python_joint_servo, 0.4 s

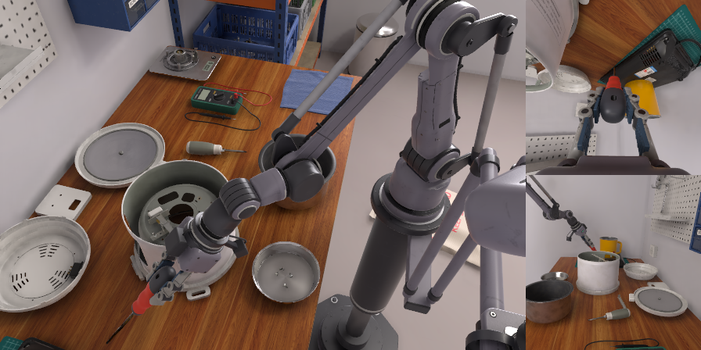R joints -43 19 135 -7 51 12, 423 360 202, 53 36 -77, -56 83 0, 33. Camera 162 634 868, 18 -64 -75, -96 -27 0
arm.servo_j([-0.747, 0.325, 2.350, -0.127, 0.884, 0.201])
arm.gripper.move(0.033)

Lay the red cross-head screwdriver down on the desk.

arm.servo_j([-0.768, 0.448, 2.537, -0.127, 0.938, 0.214])
arm.gripper.move(0.000)
